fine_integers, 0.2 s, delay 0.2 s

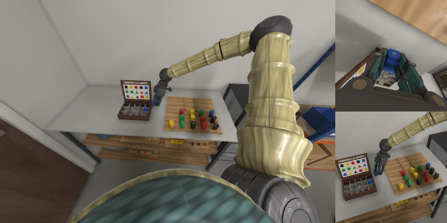R 751 -218 99, 11 32 -94, -94 33 0, 30. Base. Head -24 46. Camera 124 -34 662, 64 -28 -72, -41 -91 0
75104,-21819,9905,-16439,23298,2867,3025,0,0,0,-4183,7986

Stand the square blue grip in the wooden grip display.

75041,-22292,11446,-13519,26426,1340,46,-2,0,-2,-4176,7986
